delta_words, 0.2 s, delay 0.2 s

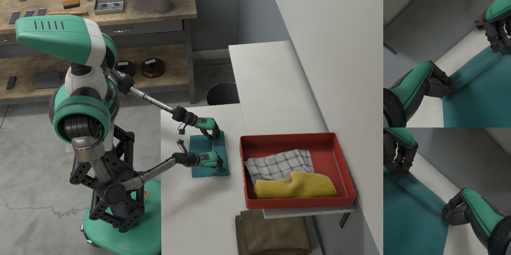R 35 1426 1040, 36 93 10, 90 -37 22, 0, tips 15 36 125, 20 51 126, 4 52 127, -13 47 122, -28 49 109. L 33 1425 1207, 37 92 -8, -92 38 11, 0, tips 16 -36 126, 23 -50 126, 3 -52 127, -12 -47 122, -28 -49 110. Base. Camera 2241, -4 74 67, 100 6 0

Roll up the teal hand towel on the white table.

R right 1 up 2 near 1 tipaway 0 close 1t501518494i499489496m501494497r500500500l500500500 L right 1 up 3 close 1t501479493i497511496m501507496r500500500l500500500 B500500500
